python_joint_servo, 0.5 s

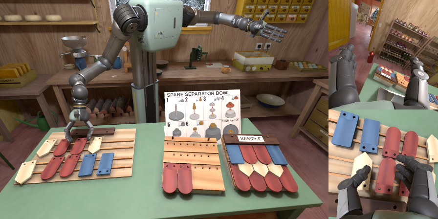R joints -42 4 65 109 -49 -32 117, 161 -644 87, 45 -39 -80, -41 -89 20, 60, tips 0 -40 145, 23 38 146, 0 38 146, -23 39 146. L joints 51 85 -54 123 -2 -4 -166, 625 264 542, 84 -54 -7, -50 -81 30, 126, tips 0 76 145, 23 -74 147, 0 -74 147, -23 -74 147. Torso joints 897. Base. Camera 902 -771 654, -60 59 -54, 70 72 0
right.servo_j([-0.733, 0.076, 1.142, 1.895, -0.857, -0.552, 2.034])
right.gripper.move(0.060)
right.move_thumb(0.000, -0.040, 0.145)
right.move_index(0.023, 0.038, 0.146)
right.move_middle(0.000, 0.038, 0.146)
right.move_ring(-0.023, 0.039, 0.146)
left.servo_j([0.887, 1.488, -0.948, 2.148, -0.042, -0.077, -2.905])
left.gripper.move(0.126)
left.move_thumb(0.000, 0.076, 0.145)
left.move_index(0.023, -0.074, 0.147)
left.move_middle(0.000, -0.074, 0.147)
left.move_ring(-0.023, -0.074, 0.147)
torso.move(0.897)
base.move(0.000, 0.000, 0.000)

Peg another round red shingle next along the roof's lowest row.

right.servo_j([-0.740, 0.071, 1.150, 1.817, -0.824, -0.492, 1.964])
right.gripper.move(0.061)
right.move_thumb(0.000, -0.041, 0.145)
right.move_ring(-0.023, 0.039, 0.147)
